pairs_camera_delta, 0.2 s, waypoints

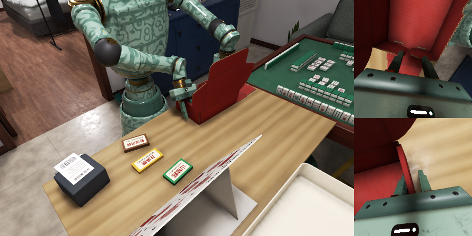R 53 -16 989, 27 95 17, -83 31 -47, 29. L 221 -175 1083, 4 76 65, -64 -47 60, 49. Base. Camera 1442, -5 -76 -65

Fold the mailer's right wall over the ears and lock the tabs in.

R: position x=-3 y=+6 z=-1 rotation rx=-2.4 ry=+0.2 rz=+3.1 grip=-2 | L: position x=+0 y=+7 z=+7 rotation rx=-0.1 ry=+0.0 rz=+0.2 grip=+1 | base forward=+0 left=+0 turn_left=+0.0
